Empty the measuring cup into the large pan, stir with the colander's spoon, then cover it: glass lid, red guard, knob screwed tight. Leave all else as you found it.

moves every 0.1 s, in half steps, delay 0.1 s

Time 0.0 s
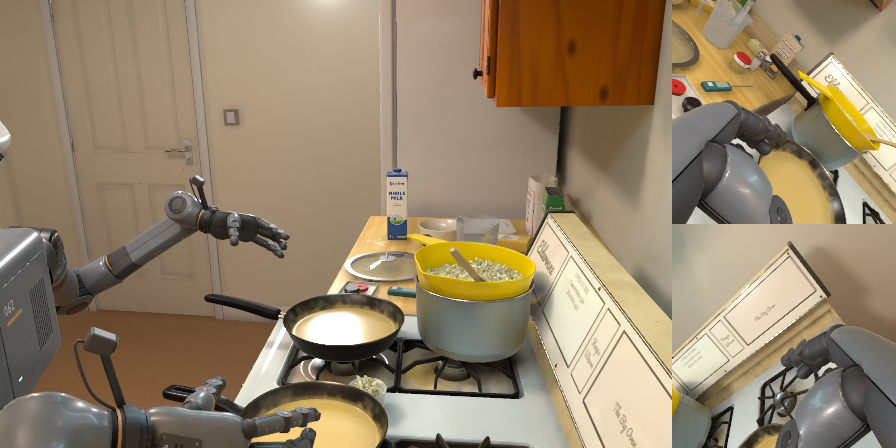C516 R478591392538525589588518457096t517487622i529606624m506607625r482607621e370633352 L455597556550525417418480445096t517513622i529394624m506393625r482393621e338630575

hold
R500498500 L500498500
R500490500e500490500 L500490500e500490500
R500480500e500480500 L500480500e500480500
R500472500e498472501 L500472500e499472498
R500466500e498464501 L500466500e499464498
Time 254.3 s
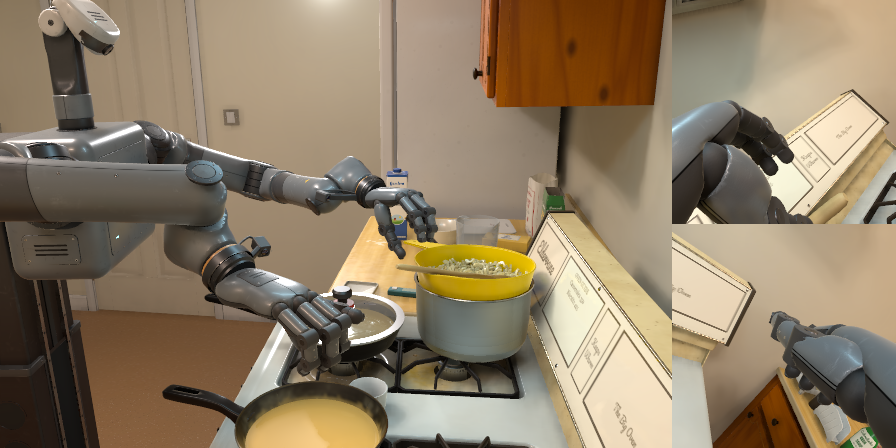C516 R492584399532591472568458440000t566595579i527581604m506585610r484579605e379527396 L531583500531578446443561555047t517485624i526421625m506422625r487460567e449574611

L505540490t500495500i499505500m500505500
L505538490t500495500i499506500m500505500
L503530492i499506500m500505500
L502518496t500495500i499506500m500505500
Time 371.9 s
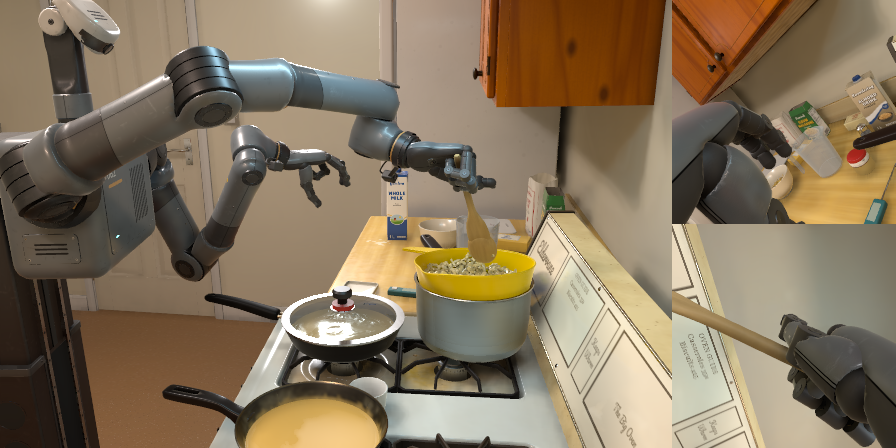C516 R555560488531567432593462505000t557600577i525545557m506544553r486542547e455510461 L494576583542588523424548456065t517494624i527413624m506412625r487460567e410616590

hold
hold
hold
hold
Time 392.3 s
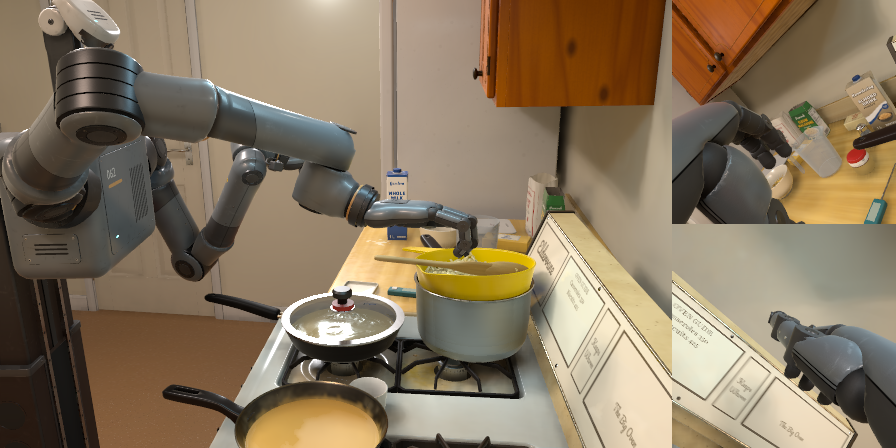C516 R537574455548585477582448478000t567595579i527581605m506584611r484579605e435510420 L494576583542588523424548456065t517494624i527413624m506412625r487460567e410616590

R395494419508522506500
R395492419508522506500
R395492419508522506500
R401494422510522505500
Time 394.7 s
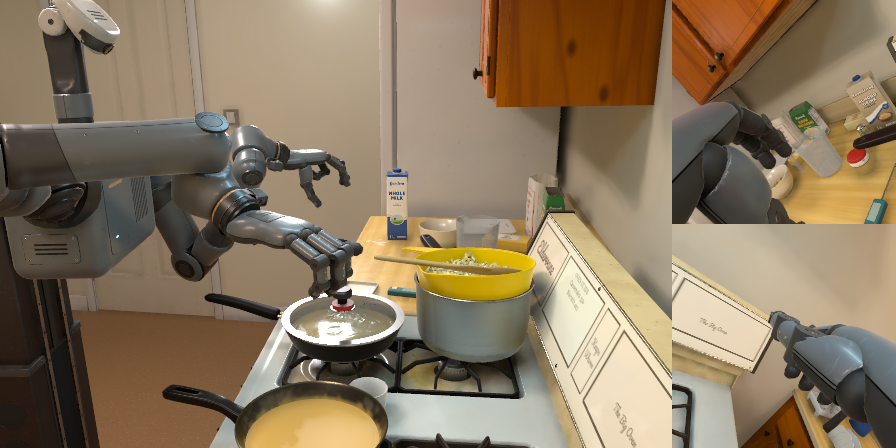C516 R493572422534591475574458447000t567595579i527581605m506584611r484579605e385524396 L494575583542588523424548456065t517494624i527413624m506412625r487460567e410616590

hold
hold
hold
hold
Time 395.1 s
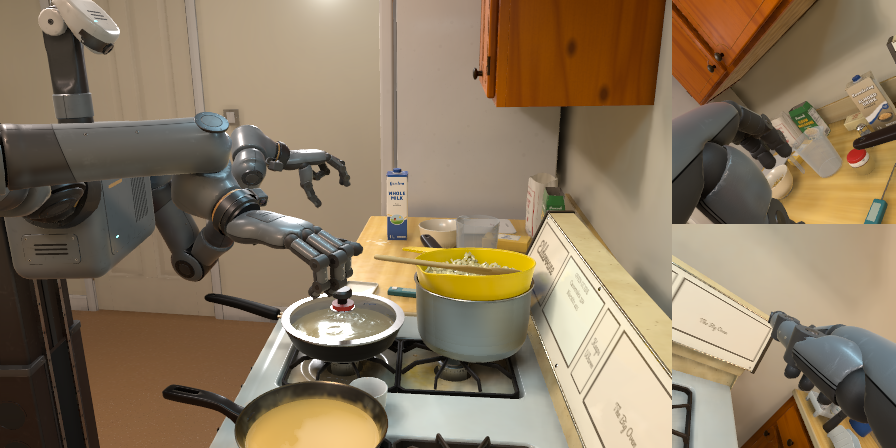C516 R493572422534591475574458447000t567595579i527581605m506584611r484579605e385524396 L494575583542588523424548456065t517494624i527413624m506412625r487460567e410616590

hold
hold
hold
hold
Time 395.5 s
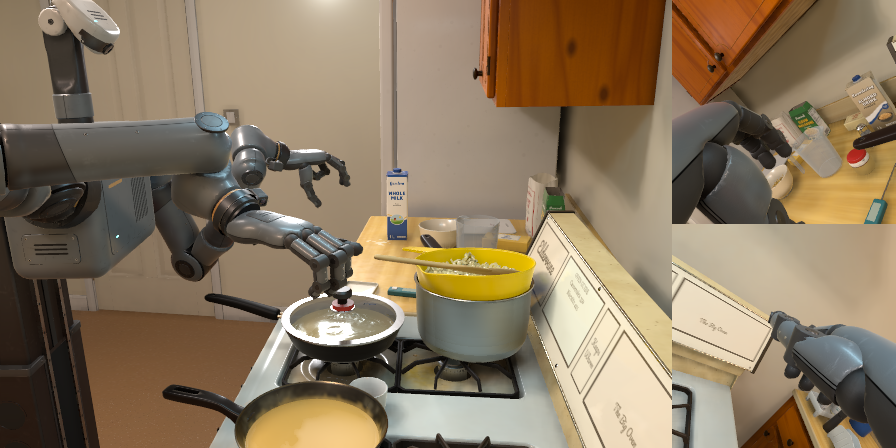C516 R493572422534591475574458447000t567595579i527581605m506584611r484579605e385524396 L494575583542588523424548456065t517494624i527413624m506412625r487460567e410616590

hold
hold
hold
hold
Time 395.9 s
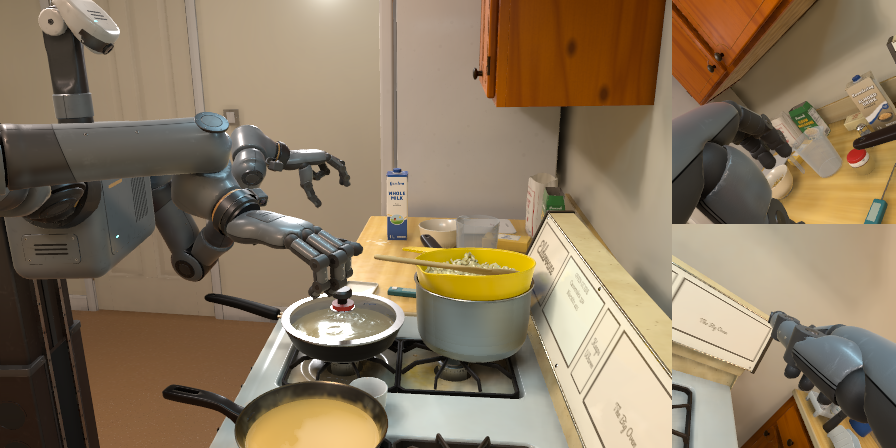C516 R493572422534591475574458447000t567595579i527581605m506584611r484579605e385524396 L494575583542588523424548456065t517494624i527413624m506412625r487460567e410616590

hold
hold
hold
hold
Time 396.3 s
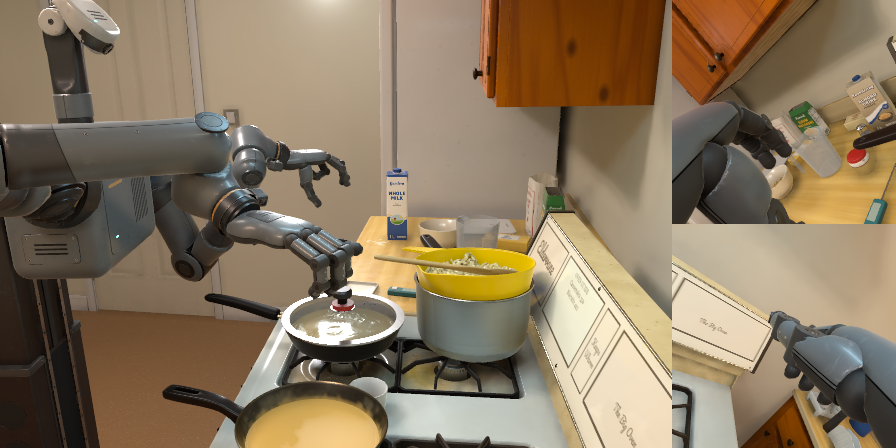C516 R493572422534591475574458447000t567595579i527581605m506584611r484579605e385524396 L494575583542588523424548456065t517494624i527413624m506412625r487460567e410616590

hold
hold
hold
hold
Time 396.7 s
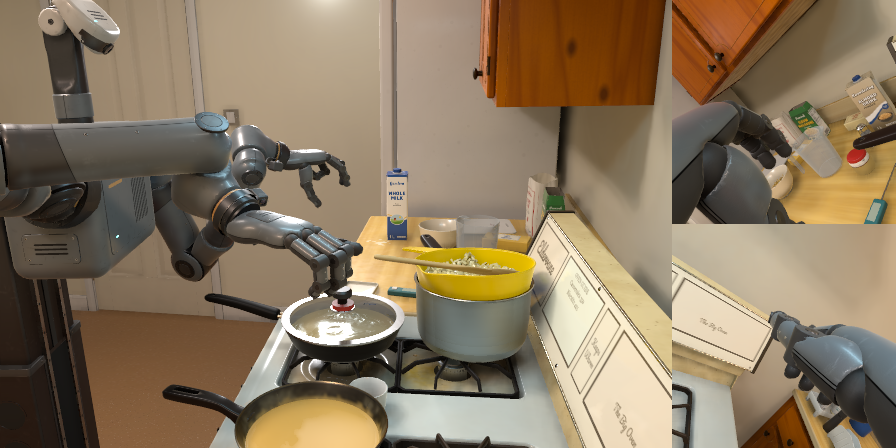C516 R493572422534591475574458447000t567595579i527581605m506584611r484579605e385524396 L494575583542588523424548456065t517494624i527413624m506412625r487460567e410616590

hold
hold
hold
hold
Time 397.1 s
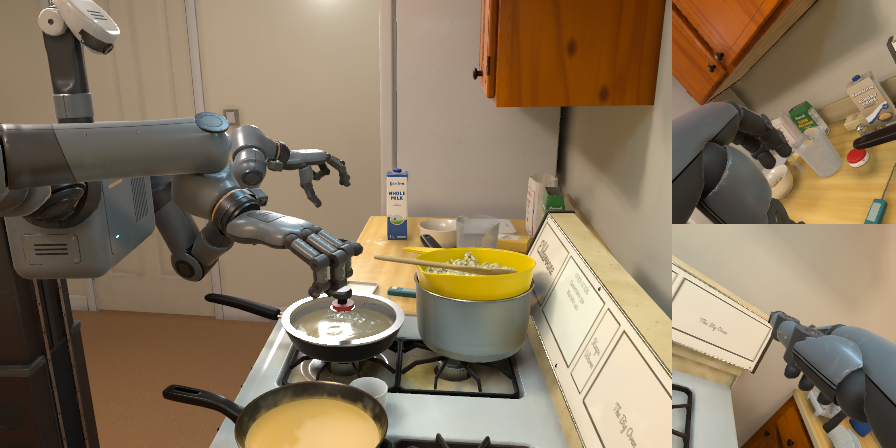C516 R493572422534591475574458447000t567595579i527581605m506584611r484579605e385524396 L494575583542588523424548456065t517494624i527413624m506412625r487460567e410616590

hold
hold
hold
hold
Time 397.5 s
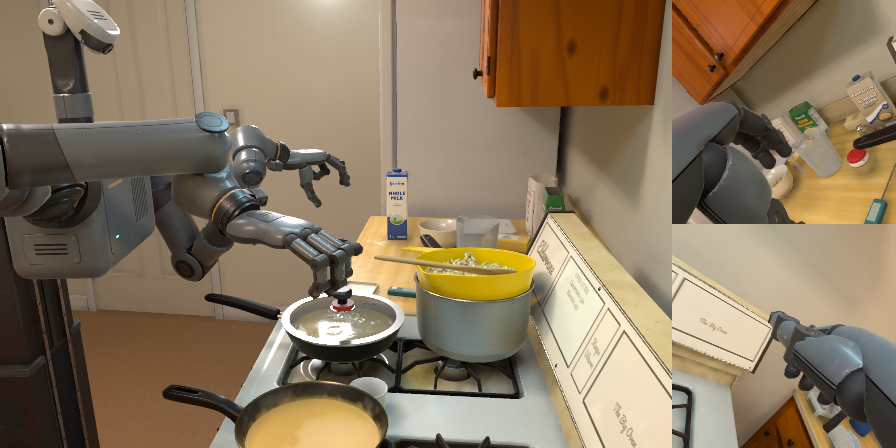C516 R493572422534591475574458447000t567595579i527581605m506584611r484579605e385524396 L494575583542588523424548456065t517494624i527413624m506412625r487460567e410616590

hold
hold
hold
hold
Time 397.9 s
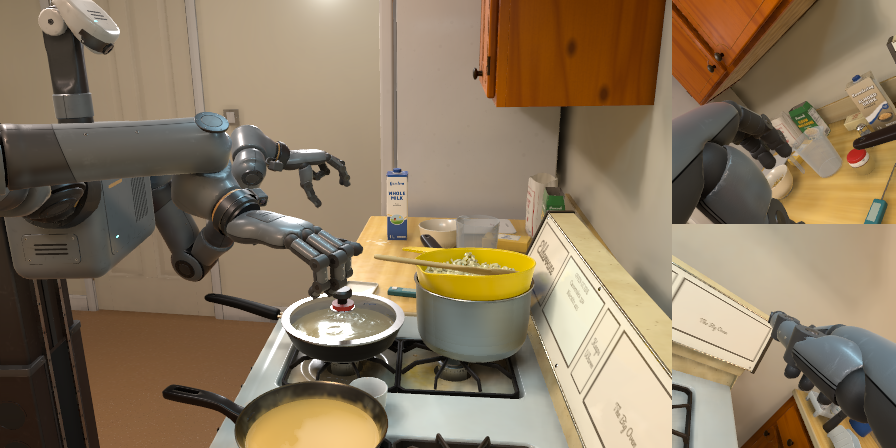C516 R493572422534591475574458447000t567595579i527581605m506584611r484579605e385524396 L494575583542588523424548456065t517494624i527413624m506412625r487460567e410616590

hold
hold
hold
hold
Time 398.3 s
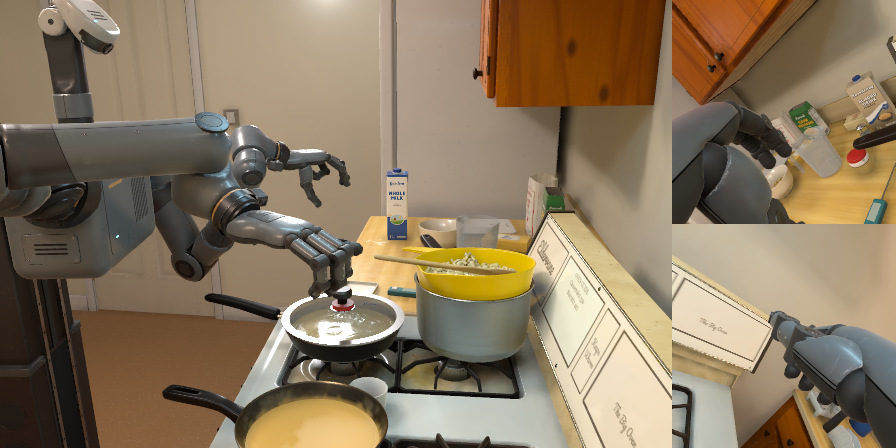C516 R493572422534591475574458447000t567595579i527581605m506584611r484579605e385524396 L494575583542588523424548456065t517494624i527413624m506412625r487460567e410616590

hold
hold
hold
hold
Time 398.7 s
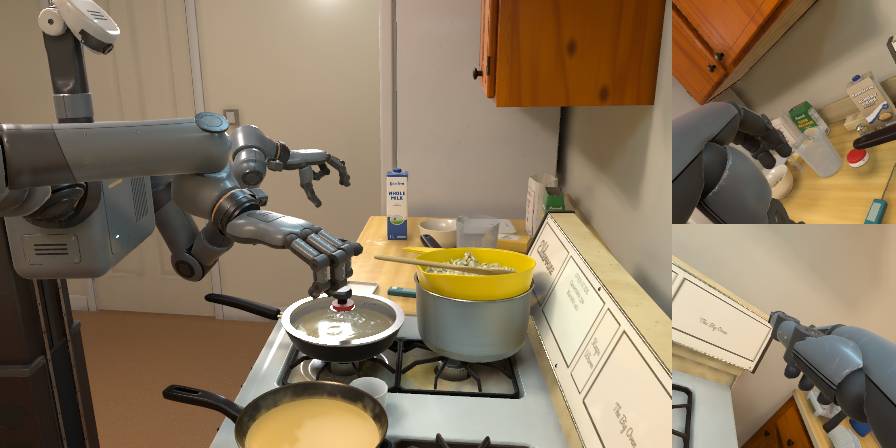C516 R493572422534591475574458447000t567595579i527581605m506584611r484579605e385524396 L494575583542588523424548456065t517494624i527413624m506412625r487460567e410616590

hold
hold
hold
hold
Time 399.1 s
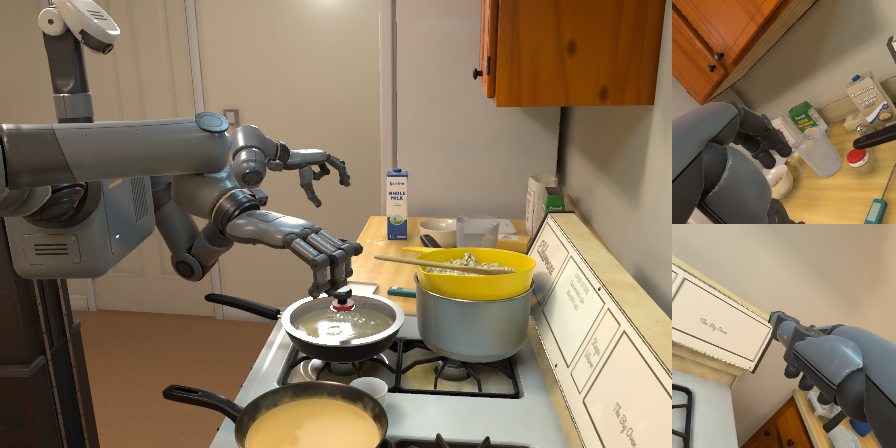C516 R493572422534591475574458447000t567595579i527581605m506584611r484579605e385524396 L494575583542588523424548456065t517494624i527413624m506412625r487460567e410616590

hold
hold
hold
hold
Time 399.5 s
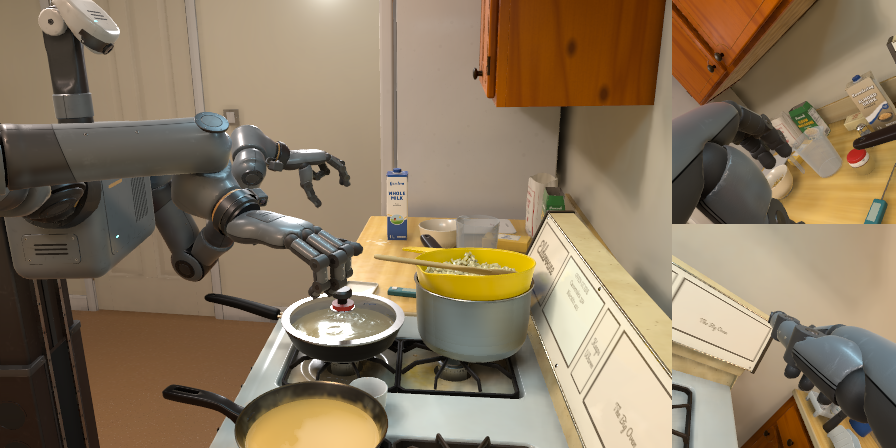C516 R493572422534591475574458447000t567595579i527581605m506584611r484579605e385524396 L494575583542588523424548456065t517494624i527413624m506412625r487460567e410616590

hold
hold
hold
hold
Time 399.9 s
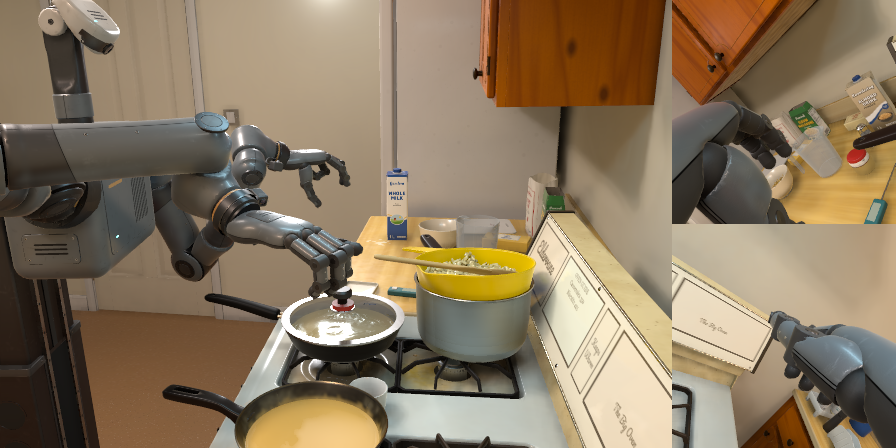C516 R493572422534591475574458447000t567595579i527581605m506584611r484579605e385524396 L494575583542588523424548456065t517494624i527413624m506412625r487460567e410616590

hold
hold
hold
hold
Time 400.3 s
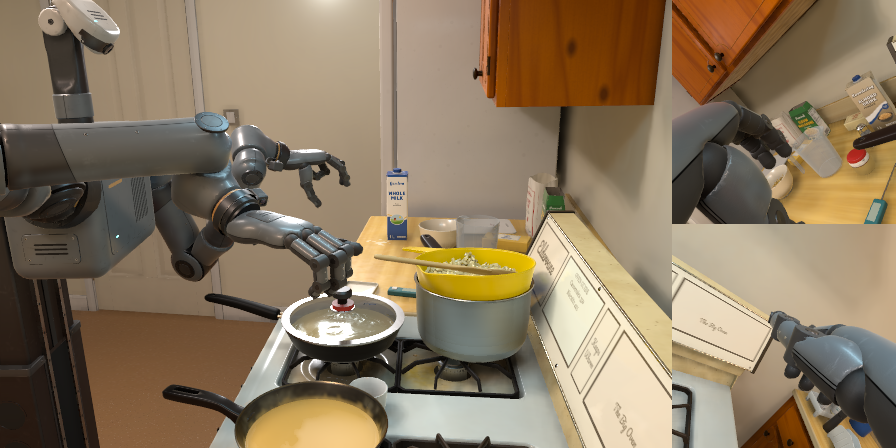C516 R493572422534591475574458447000t567595579i527581605m506584611r484579605e385524396 L494575583542588523424548456065t517494624i527413624m506412625r487460567e410616590

hold
R506502513503504500500
R512504532506510500500
R524506558510518502500
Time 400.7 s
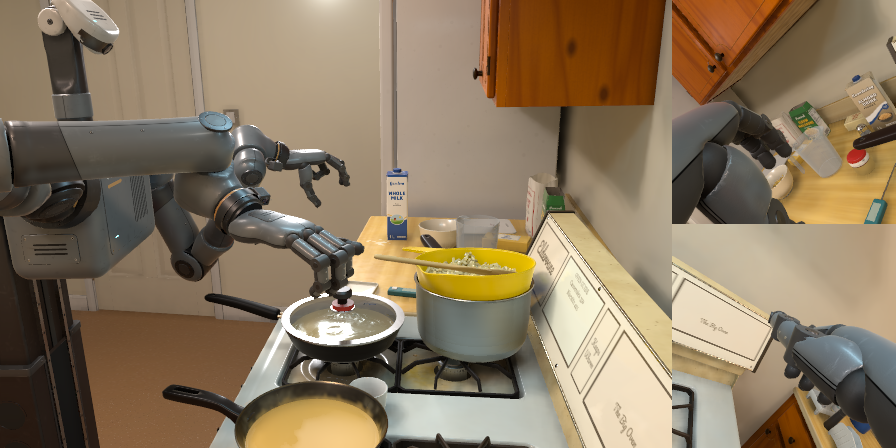C516 R494572424534591476573459445000t567595579i527581605m506584611r484579605e387523396 L494575582542588523424548456065t517494624i527413624m506412625r487460567e410616590

R534510582514524504500e625428543
R542512604517530504500
R546512617517536504500
R546516624520536504500
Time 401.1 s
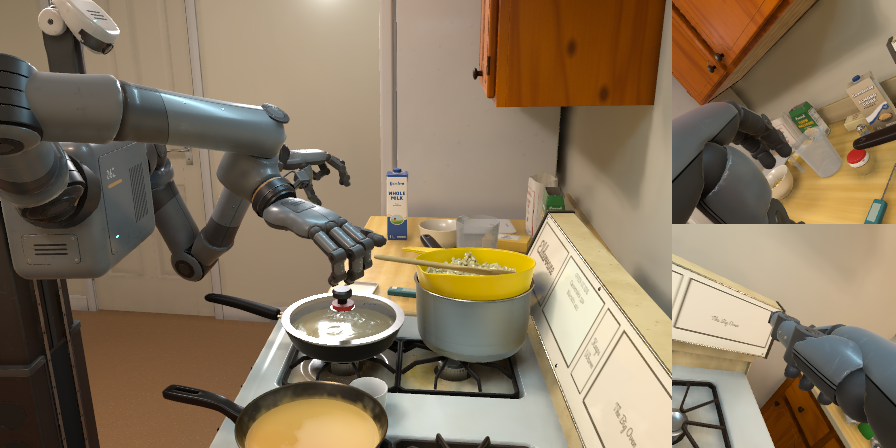C516 R502574443528594481560468427000t567595579i527581605m506584611r484579605e413509405 L494575582542588523424548456065t517494624i527413624m506412625r487460567e410616590

R548516625520536501500
R546516627521536503500
R545516625520536504500e591518614
R546516624521534503500e577526616
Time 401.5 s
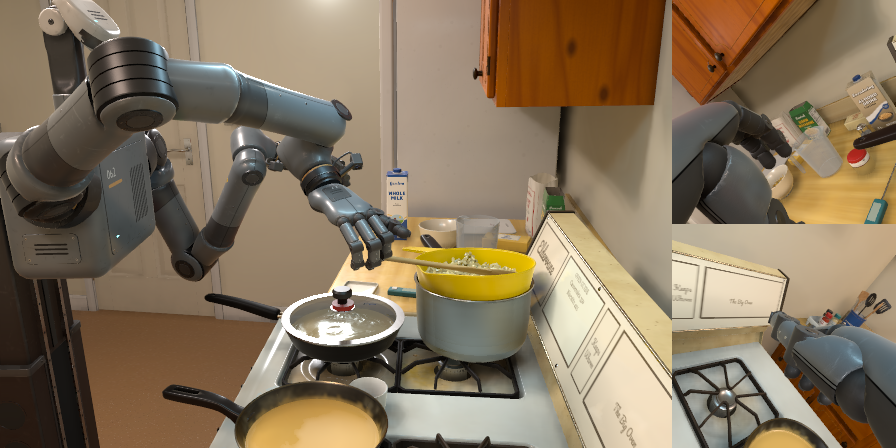C516 R512578471520597489537482409000t567595579i527581605m506584611r484579605e442507429 L494575583542588523424548456065t517494624i527413624m506412625r487460567e410616590

R548514625520534501500
R546516624520534501500
R544518615520534501500
R538524596518528500500
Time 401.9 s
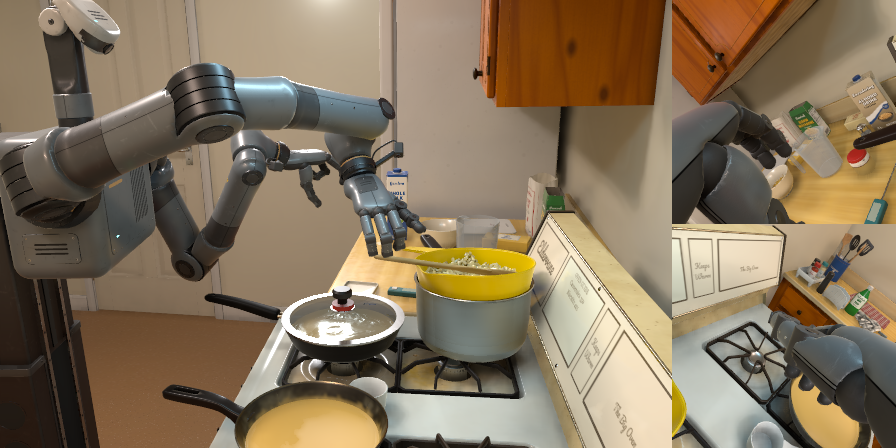C516 R522582499516599499511497401000t567595579i527581605m506584611r484579605e457515455 L494576583542588523424548456065t517494624i527413624m506412625r487460567e410616590

R530534574514520498500
R518546545510514499500
R510552521
R505552503502502499500
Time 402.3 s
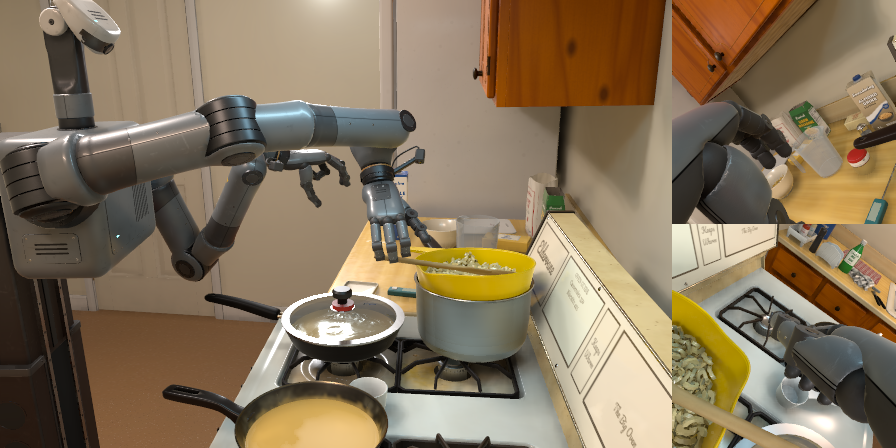C516 R528591514515599506496507400000t567595579i527581605m506584611r484579605e461527474 L494576583542588523424548456065t517494624i527413624m506412625r487460567e410616590

R502548496
R502534496
R500522497
R499510498
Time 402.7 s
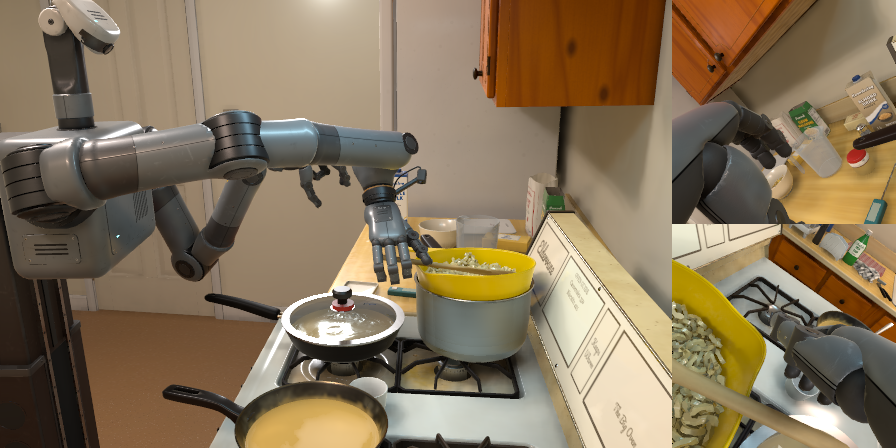C516 R529600514516599506495507400000t567595579i527581605m506584611r484579605e462532476 L494576582542588523424548456065t517494624i527413624m506412625r487460567e410616590

hold
hold
hold
hold
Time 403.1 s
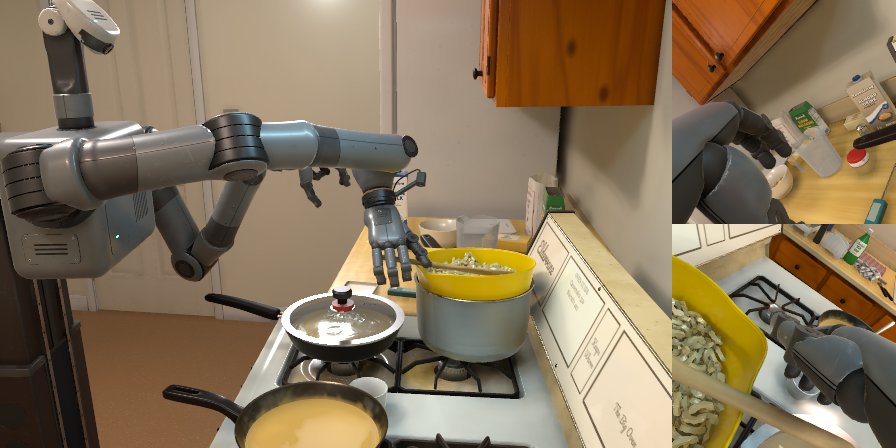C516 R528601513516599506495507400000t567595579i527581605m506584611r484579605e462533475 L494575583542588523424548456065t517494624i527413624m506412625r487460567e410616590

hold
hold
R500500500
hold
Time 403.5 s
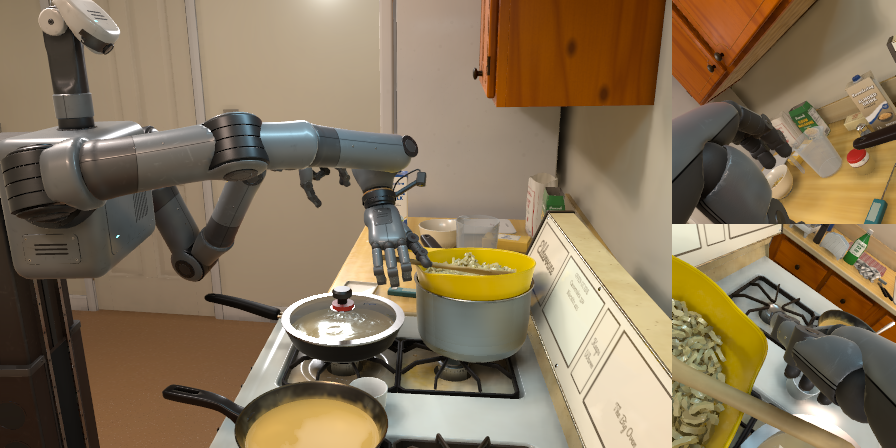C516 R528601513516599506496507400000t567595579i527581605m506584611r484579605e462533475 L494576583542588523424548456065t517494624i527413624m506412625r487460567e410616590

hold
hold
hold
hold
